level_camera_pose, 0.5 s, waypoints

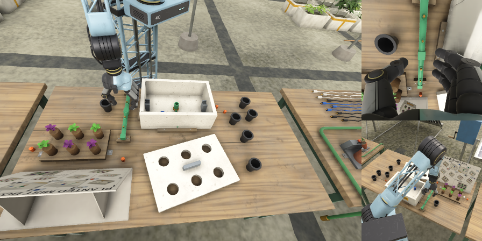R -196 614 532, 4 100 1, 100 -4 8, 62, tips 0 -46 176, 30 40 178, 0 39 178, -30 40 178. Camera 716, 10 81 58, 99 -12 0
R451654383504600501600496508062t500500500i500500500m500500500r500500500

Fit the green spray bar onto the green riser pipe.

R451657383504600501600496508060t500503500i500501500m500501500r500501500
